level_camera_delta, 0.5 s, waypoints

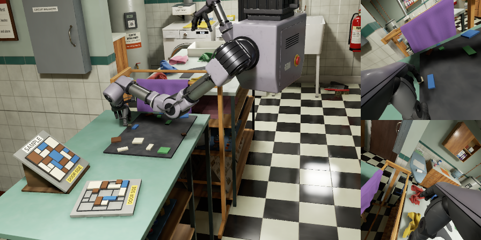R 94 381 2192, 0 100 0, -80 0 60, 96, tips 15 -12 123, 26 105 124, 5 106 125, -16 106 122, -40 102 103. L -311 735 1730, 9 100 -2, 5 -3 -100, 30, tips 15 -15 109, 24 -78 110, 5 -43 74, -11 -40 66, -27 -37 60. Base. Camera 783, -3 39 92, 100 7 0

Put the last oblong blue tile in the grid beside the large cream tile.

R500500500t500500500 L526516538503527511501t500500501i500500500m500500499r500500500l500500499 B500500500
